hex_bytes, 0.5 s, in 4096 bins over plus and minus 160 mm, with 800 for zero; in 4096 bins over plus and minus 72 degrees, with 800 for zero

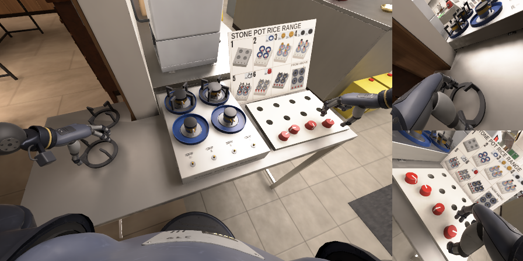R 544 464 389, 0 100 -1, -62 0 79, 57, tips 15 11 124, 24 83 125, 7 82 126, -10 40 66, -21 39 59. L -358 478 262, 1 100 0, -52 1 -85, 96, tips 16 15 120, 21 -97 127, 3 -115 123, -12 -101 121, -28 -101 104. Base. Camera 525, 0 82 58, 100 0 0

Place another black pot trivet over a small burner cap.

80080080080080080067980080080080080080080080080080080080080080080085078B57E7FC7F48001238027F180480080F8097FF80E807800800800800800800800800800
